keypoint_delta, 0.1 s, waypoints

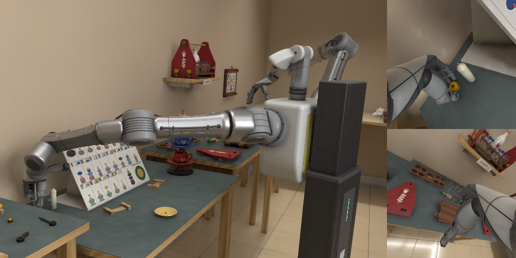R 364 238 2114, 0 100 0, -76 0 65, 104, tips 9 -10 133, 25 112 135, 7 113 135, -11 113 131. L -525 550 1317, 0 100 0, 57 0 -82, 31, tips 15 -26 134, 26 -73 136, 7 -73 136, -11 -44 71. Base. Camera 570, 1 19 98, 100 -5 0

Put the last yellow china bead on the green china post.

R501500500499501501499500501 L500500501493500509507501490t501495500i500508500m500508500r500500499 B500500500
